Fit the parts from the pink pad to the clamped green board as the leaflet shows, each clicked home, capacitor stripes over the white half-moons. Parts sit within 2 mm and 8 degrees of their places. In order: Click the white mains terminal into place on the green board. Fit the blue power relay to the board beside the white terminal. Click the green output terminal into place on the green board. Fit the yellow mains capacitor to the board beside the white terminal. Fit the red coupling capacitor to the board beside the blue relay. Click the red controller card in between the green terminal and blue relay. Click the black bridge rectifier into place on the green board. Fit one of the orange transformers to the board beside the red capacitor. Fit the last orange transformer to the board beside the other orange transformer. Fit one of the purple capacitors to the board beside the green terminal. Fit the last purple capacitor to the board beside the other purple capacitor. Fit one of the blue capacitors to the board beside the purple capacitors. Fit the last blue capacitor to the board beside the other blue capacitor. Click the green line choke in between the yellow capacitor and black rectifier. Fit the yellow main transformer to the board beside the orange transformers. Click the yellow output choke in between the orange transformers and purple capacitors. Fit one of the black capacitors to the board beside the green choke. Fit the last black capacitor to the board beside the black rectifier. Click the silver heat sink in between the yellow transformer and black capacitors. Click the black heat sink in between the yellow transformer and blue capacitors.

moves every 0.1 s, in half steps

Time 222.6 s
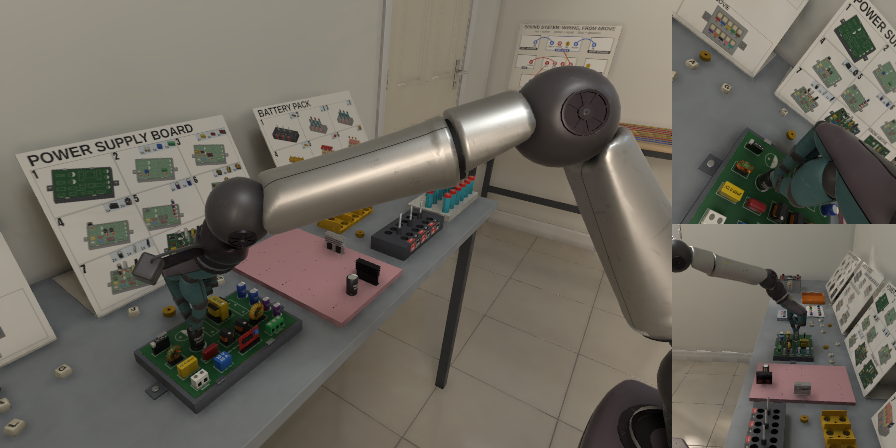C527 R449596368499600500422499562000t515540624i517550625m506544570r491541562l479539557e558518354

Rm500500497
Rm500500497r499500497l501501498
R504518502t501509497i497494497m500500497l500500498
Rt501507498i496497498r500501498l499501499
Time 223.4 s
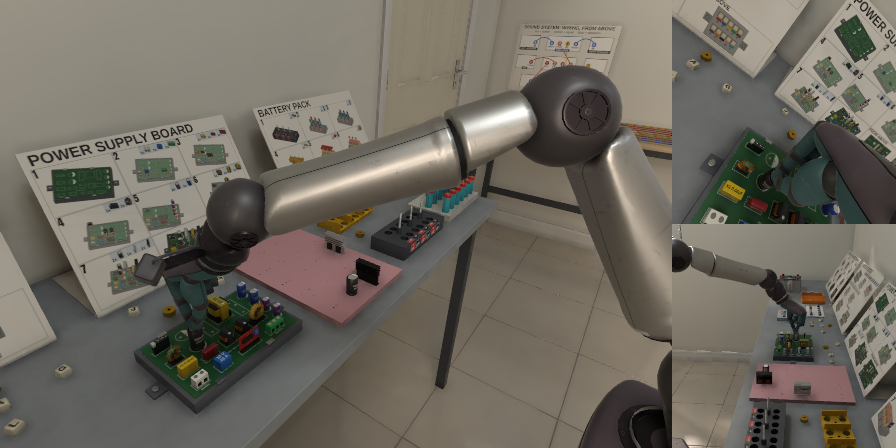C527 R449596368499600500422499562000t514541624i517550625m506545564r490542557l478541552e558518354

R504494504
R510482507500498500500t502506498i501495498m500499502r500500501l501499501
R523470515500494500500t501493500i499511501m500499507r500499502l501498505
R552466531500486502500t501484500i498517500m500499509r500499505l500499504
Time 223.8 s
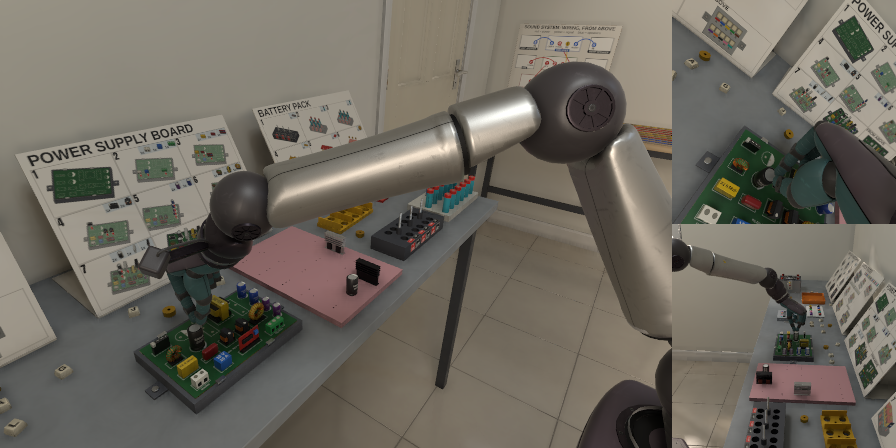C527 R451594369499600500421499561000t514538624i516555626m506544569r490541559l479540555e560517355

R579474549500476500500t501484501i498520501m500500507l500499506
R602484566500470500500i499511500m500500502
R615490571500466500500m500500502r500500502e609468547
R619494573500464500500m500500501r500500502
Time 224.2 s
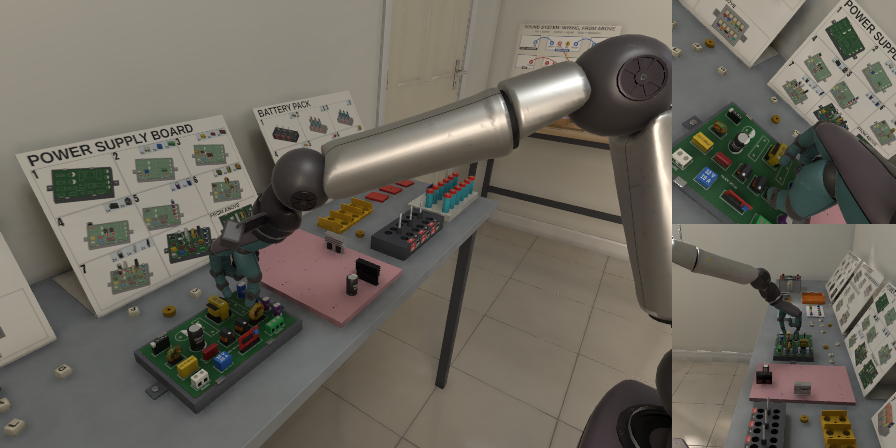C527 R466592379499600500412499547017t515524625i515570626m506544574r490541563l478539559e574511360

R621498575500462500500
R621498575500462500500r500500502
R621500575500462500500
R621500575500464500500
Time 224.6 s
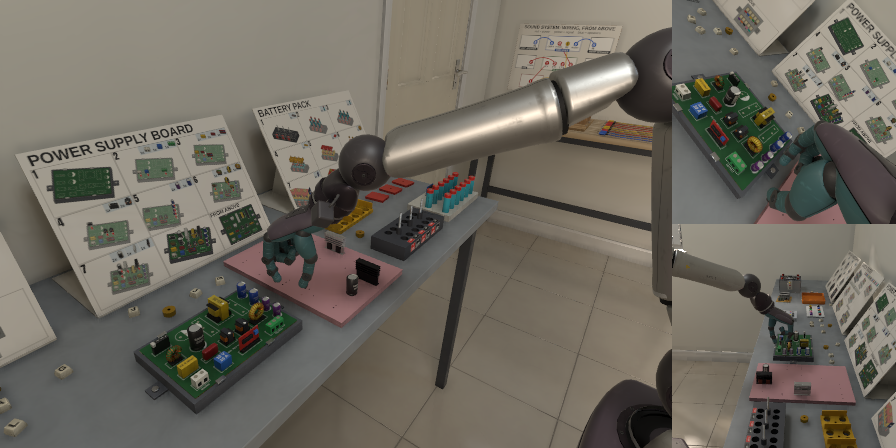C527 R485592391499600500404499528018t515524625i515570626m506544574r490541565l478539559e592509368

R621502577500464500500r500499501e619528571
R619508575500464500500e619542575
R613512571500466500500
R592520558500472500500
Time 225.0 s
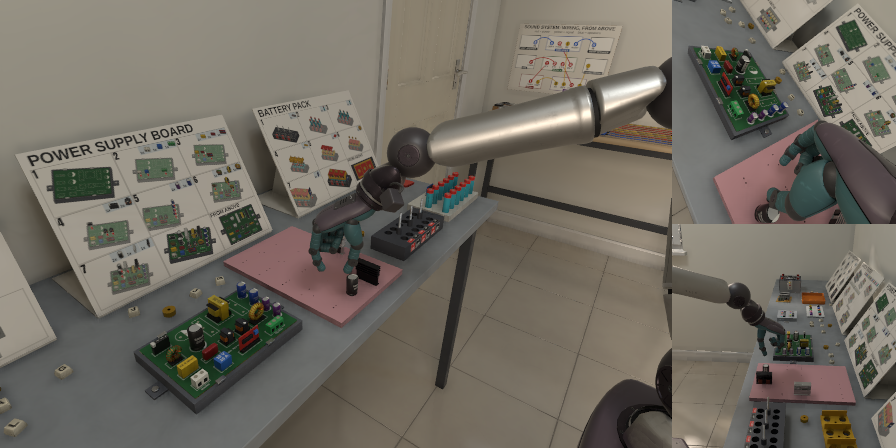C527 R503593402499600500400499510018t515524625i515570626m506544574r490540566l478539559e610513378

R567526540500480500500
R539522522
hold
hold
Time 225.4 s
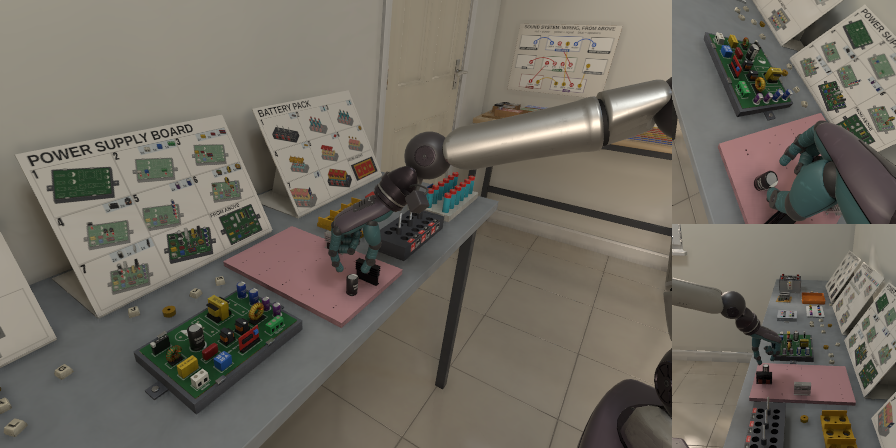C527 R509596406499600500400499503018t515524625i515570626m506544574r490540566l478539559e618518383

R504502500500498498500
R502500500
hold
hold
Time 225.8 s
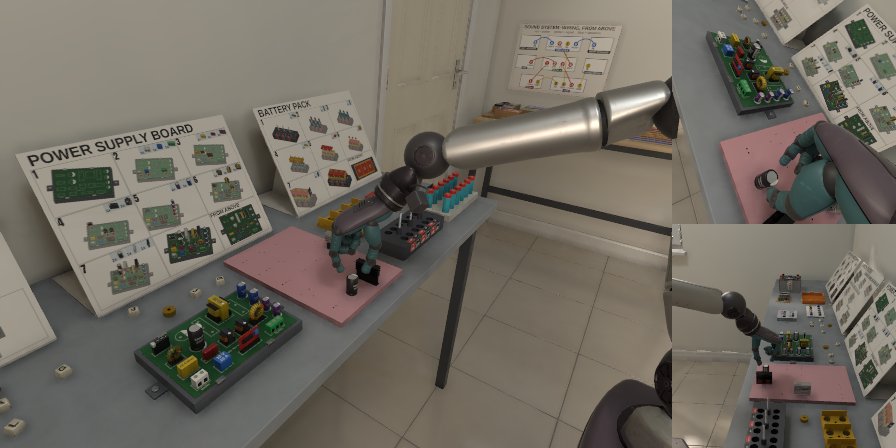C527 R510597406500600500400500502018t515524625i515570626m506544574r490540566l478539559e618519384

R500510498
R500522498
R500532498
R500532498
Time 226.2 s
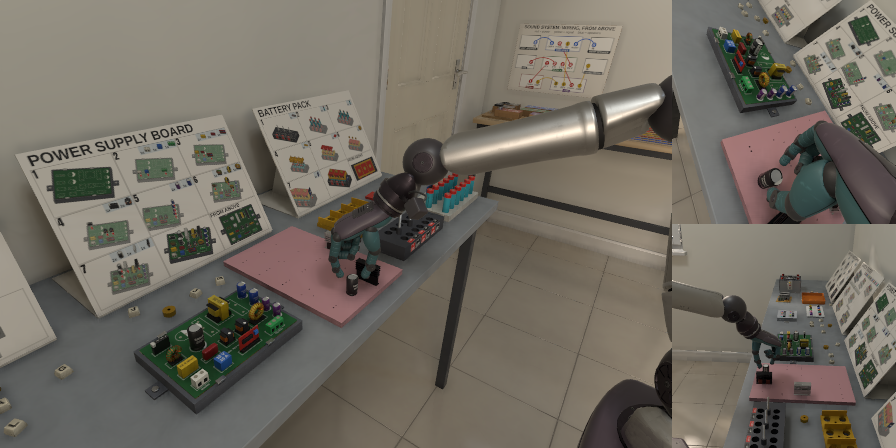C527 R509600406500600500400500502018t515524625i515570626m506544574r490540566l478539559e617519385

R500522500
R502512500
hold
Rt500507500i500494500
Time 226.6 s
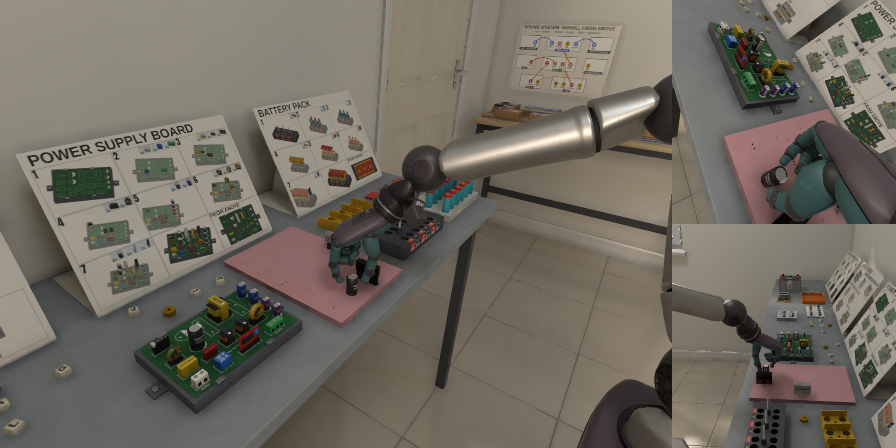C527 R509602406500600500400500502017t515524625i515570626m506544574r490540566l478539559e617520386

hold
Rt500507500i500493500
Rt500506500i501493500
Rt500503499i500496499
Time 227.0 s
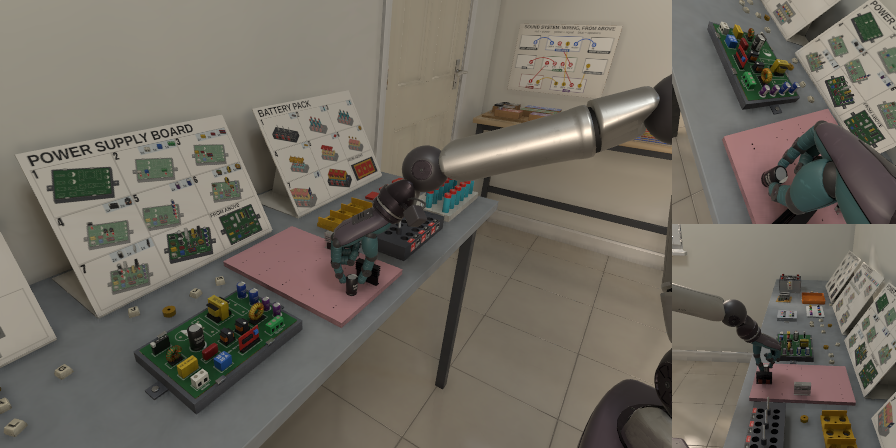C527 R509602406500600500400500502008t515530625i515564627m506544574r490540566l478539559e617520386

Rt501508497i501492497m500500498r500500499l500500499
Rt501513495i502488495m500500497r500500497l501500497
Rt501515496i502487496m500500497
R502496498t501514496m500500497r500500497l501501497
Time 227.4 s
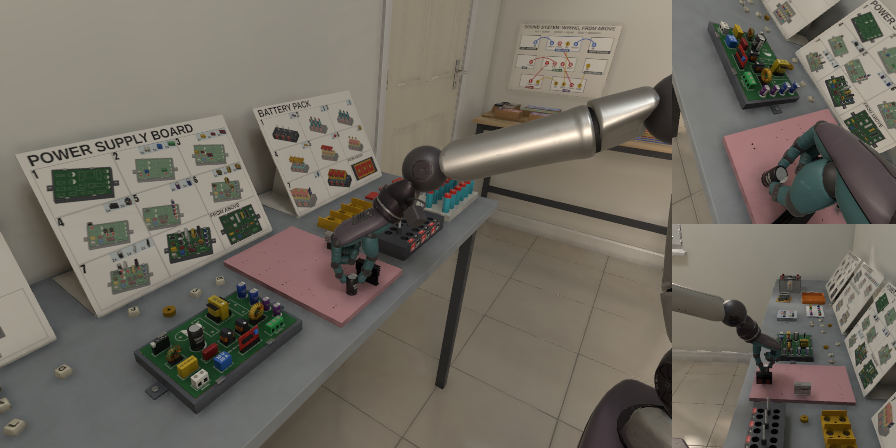C527 R509602406500600500400500502007t515531624i515563625m506544571r491540563l479539557e617520386

R500478498m500500497r500500497
R496458496m500500497l500500498
R475434488m500500497r500500497l500500498
R450422475
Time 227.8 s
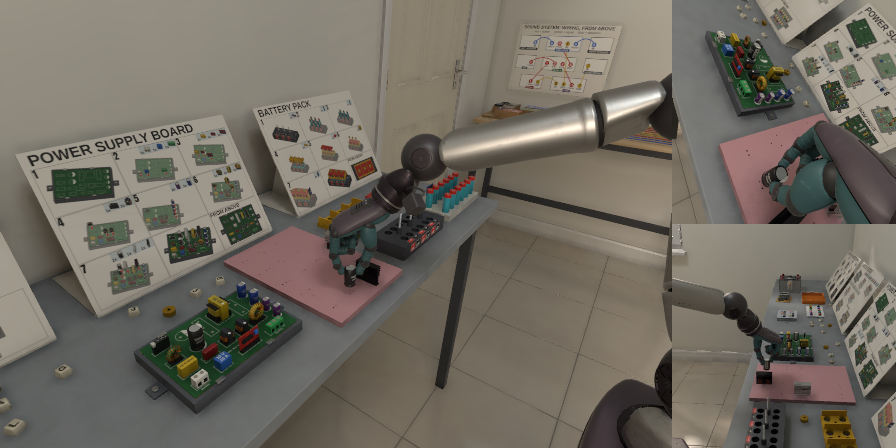C527 R507596406500600500400500502007t515531624i515563626m507544568r491540560l479540554e617518384

R417432459498500502500m500500497r499501497l500501498
R394452447
R382474439500502502500m500500497l500501498
R376486436e393504495
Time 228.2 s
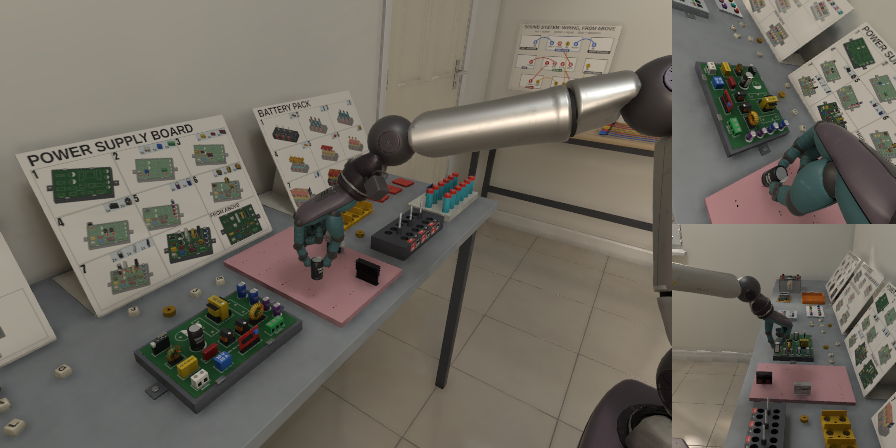C527 R491589398500600499400500503007t515532624i515563626m507544564r490541557l478541552e605516382

R372492436m500501498r500501499l500501499
R372496436500502502500
R372498436
R372498434500502504500r500502499
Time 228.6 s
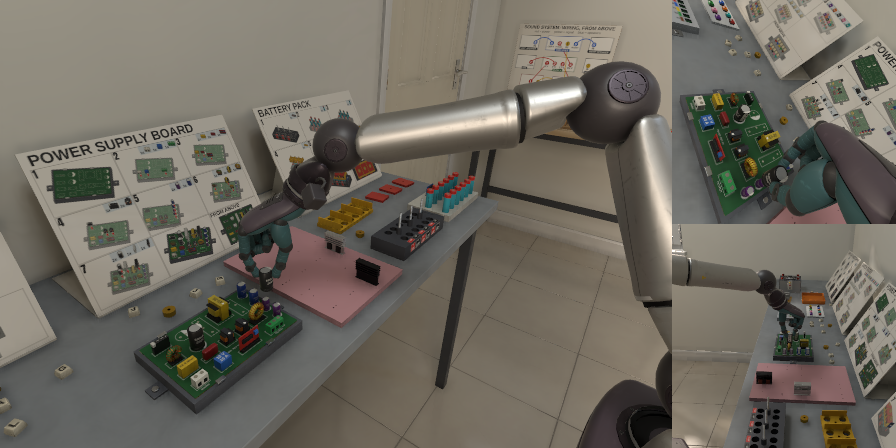C527 R470588388499600499400499504008t515532624i515563626m507545563r490542556l478542551e587518381

R372498434
R374502436
R378518440
R388534445
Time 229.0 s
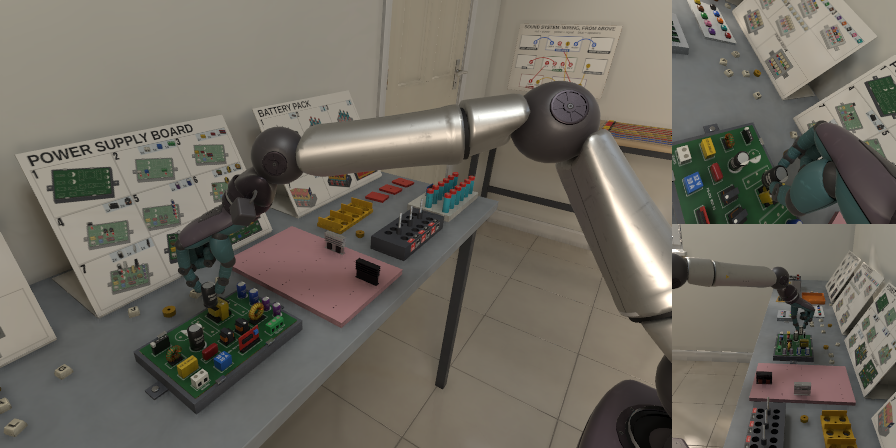C527 R450590378499600499400499504008t515532624i515563626m507545563r490543556l478542551e569524377

R419550459
R452554475e450536495
R479540489e476522504
Re490512505
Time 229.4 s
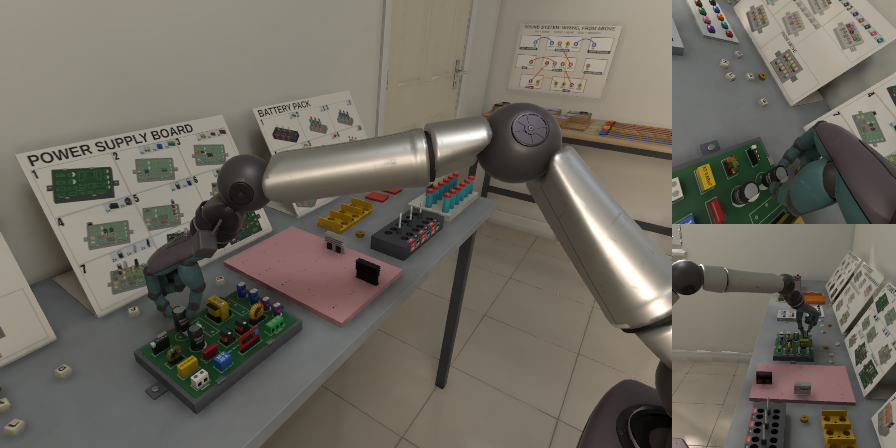C527 R442597374498600500400498504007t515532624i515563626m507545563r490543556l478542551e558530375

R500508498500500502500
hold
R502500500500500502500
hold
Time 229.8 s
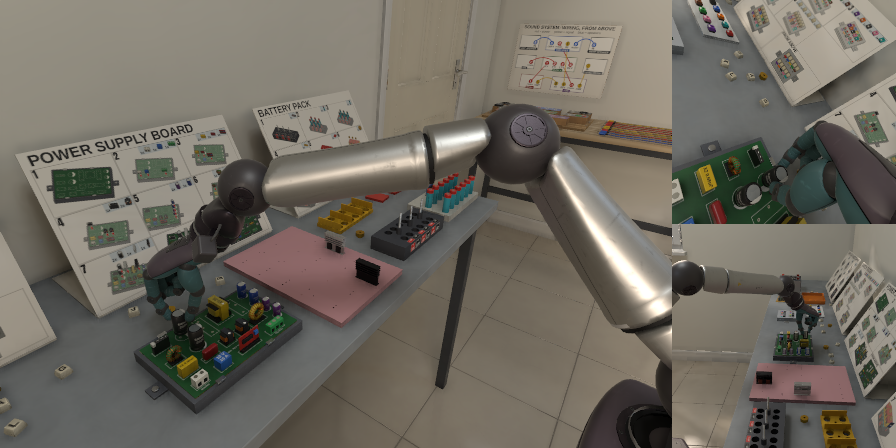C527 R441598374498600500400498504007t515532624i515563626m507545563r490543556l478542551e558530375

hold
R504500500
R506502500502500500500
hold
hold
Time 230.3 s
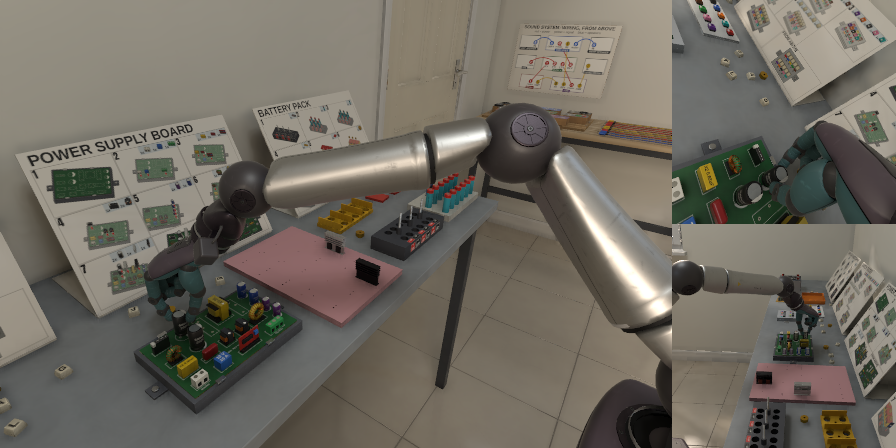C527 R442599374498600500400498504007t515532624i515563626m507545563r490543556l478542551e558530375

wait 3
R502500500
hold
R502502500
R502502500
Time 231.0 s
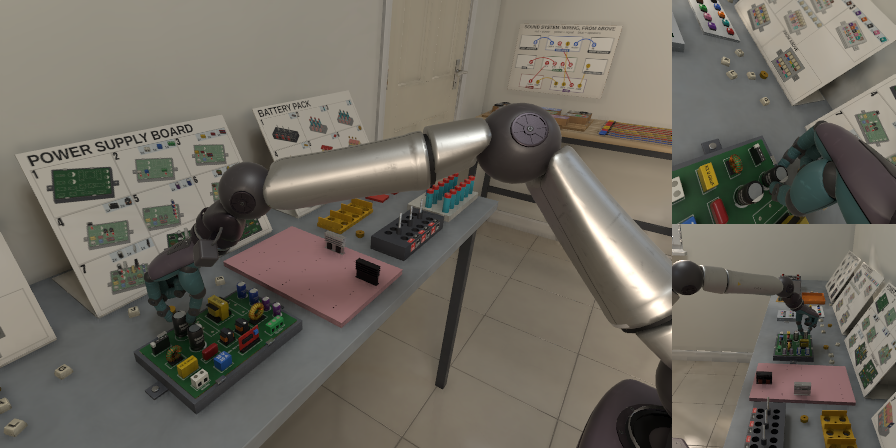C527 R442599374498600501400498504007t515532624i515563626m507545563r490543556l478542551e558530375

R502504500
hold
R502502500
hold
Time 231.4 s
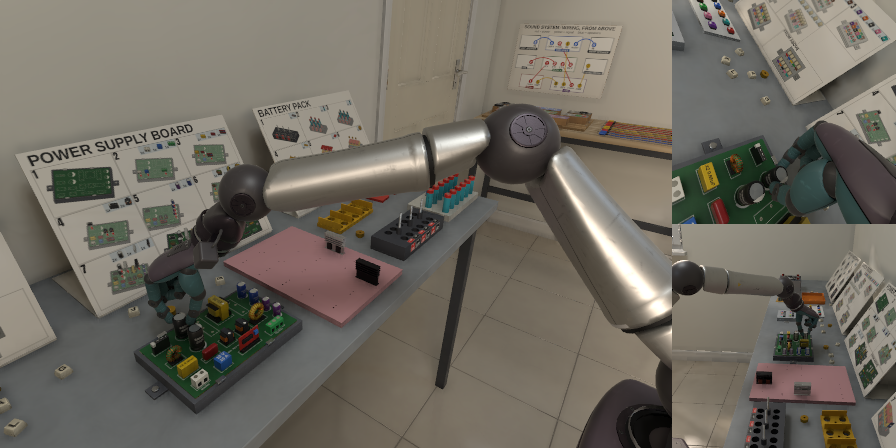C527 R442600374498600501400498504007t515532624i515563626m507545563r490543556l478542551e558530375

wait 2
Rt501509497i501490497
Rt500503499i500497499
Rt500499500i500501500
Rt500497500i500503500
Rt500496500i500505500
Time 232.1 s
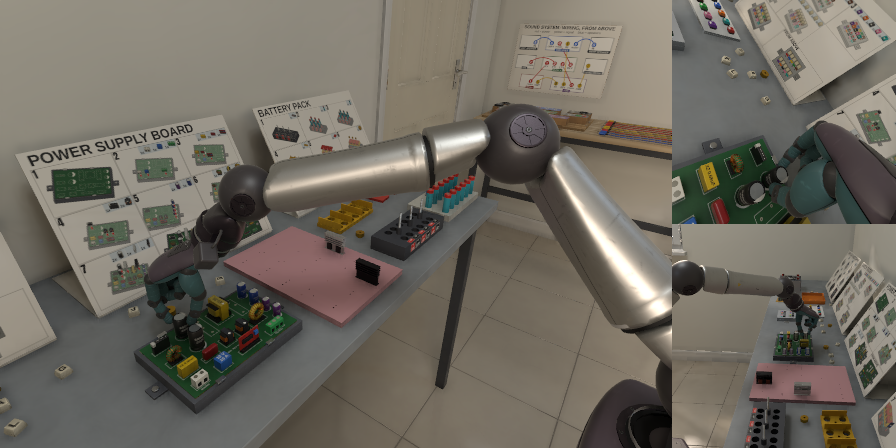C527 R442600373498600501400498504011t515529624i515565626m507545563r490543556l478542551e558530375

hold
Rt500498500i500502500m500499504r500499502l500499501
Rm500498507r500498506l501498505
R502496500m500498507r500499504l500499503
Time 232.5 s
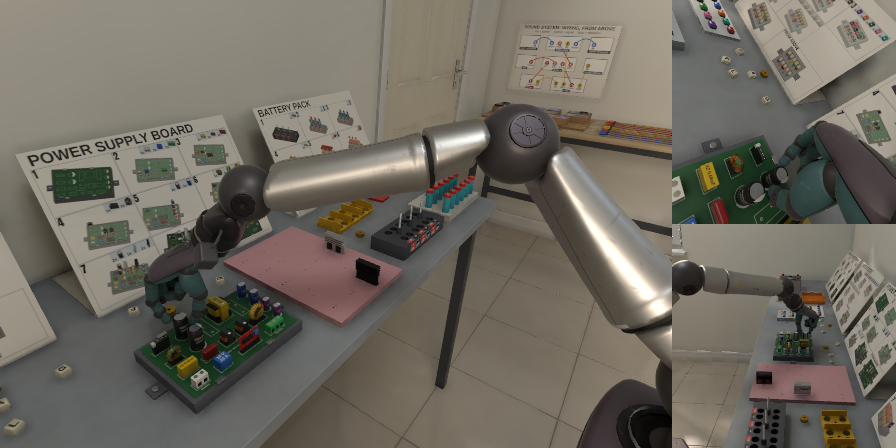C527 R442600374498600501400498504015t515526624i515569626m507544567r490542558l478541553e558530375

R502482502i500499500m500498504r500497504l501499505
R500468502t500505500i500494500m499501505r500499506l501499505
R500468502
Rt500505500i500494500
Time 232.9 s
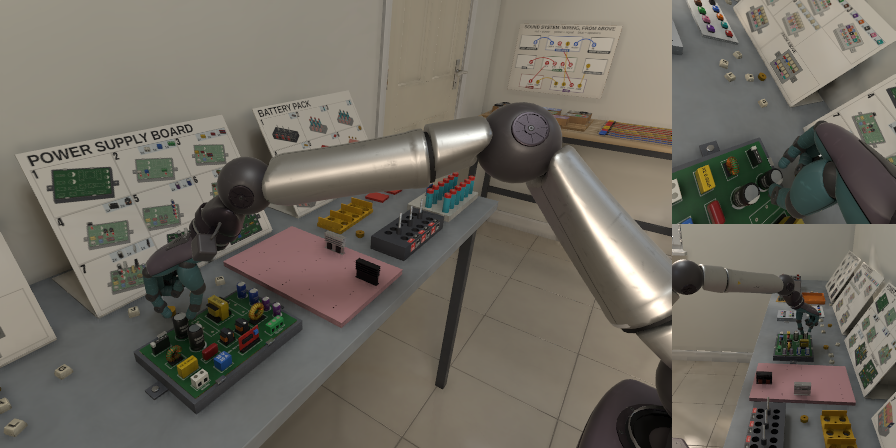C527 R441597374498600501400498504009t515530624i515564626m506543573r490540565l479539559e558530375

Rt500504500i500494500m500500501
Rt500504500i500494500
Rt500504500i501493500
Rt500504500i501493500
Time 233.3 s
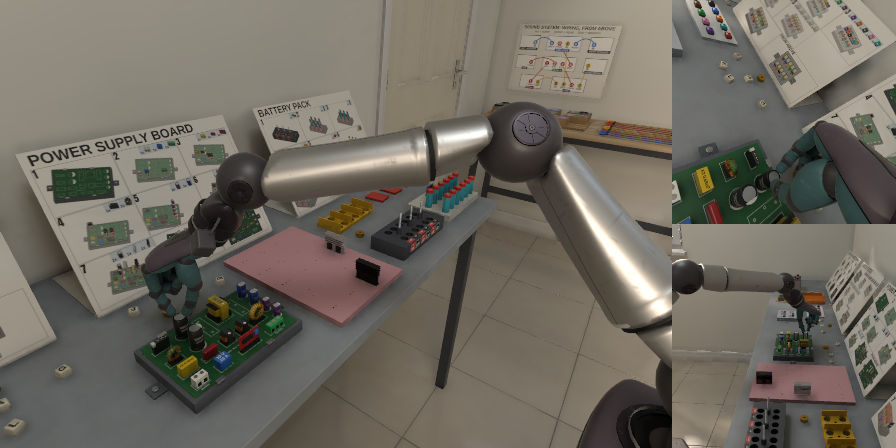C527 R441596374498600501400498504001t515535624i516557626m506543574r490540566l479539560e558530375

Rt500504500i501493499
Rt500504500
R502504500t500505500
R504508500t500505500
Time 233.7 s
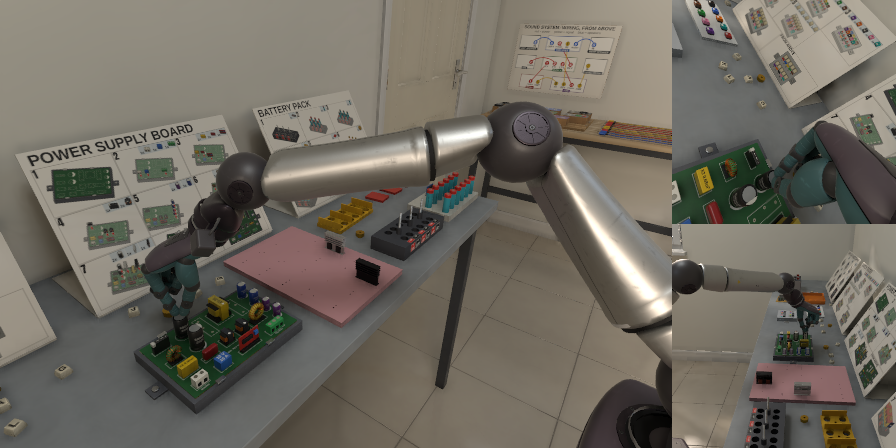C527 R441596374498600501400498504000t515539625i517551626m506543574r490540566l479539560e558530375

R504512500t501504499i501496499r500500499
R504516500t501507498i501492498m500500498r500500498l500500498
R504518500t501511496i502487496m500500497r500500497l500500497
R504520500t501514495i502486495m500500497r500500497
